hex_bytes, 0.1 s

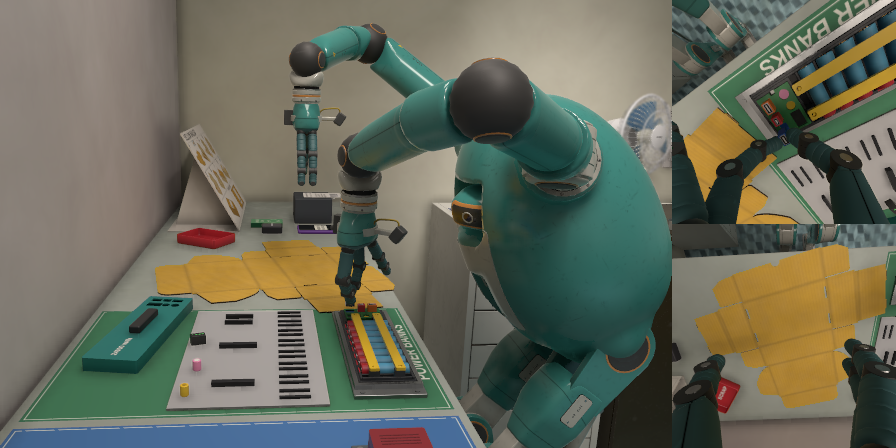R -61 176 1286, 0 100 0, 10 0 -99, 126, tips 0 -75 146, 12 74 147, -12 74 147. L 39 334 968, -2 100 5, -48 3 -87, 51, tips 0 11 146, 12 -106 126, -12 -8 146. Base. Camera 386, 1 22 98, 100 -3 0

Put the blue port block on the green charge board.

800800800800800800000800800800800800800800800800809800821800800800B5E800800800800800800800800800800800800
